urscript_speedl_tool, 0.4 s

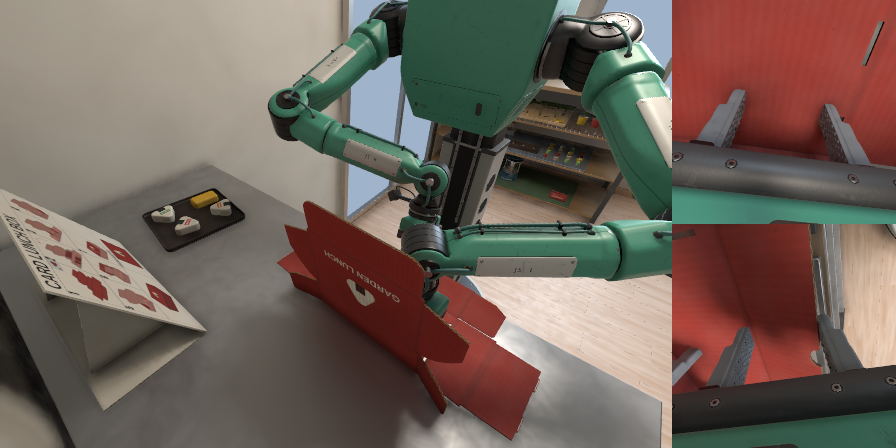R 176 543 542, -15 95 -28, 65 31 69, 60. L 140 555 371, 0 100 0, 73 0 -68, 70. Base. Camera 570, 0 62 79, 100 0 0

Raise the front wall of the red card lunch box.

speedl(in_tool([-0.005, -0.072, -0.053, 0.05, -0.01, -0.01]), a=5) # right
rq_move(118) # right
speedl(in_tool([0.000, 0.000, 0.000, 0.00, 0.00, 0.00]), a=5) # left
rq_move(92) # left
set_base([0.000, 0.000, 0.000])
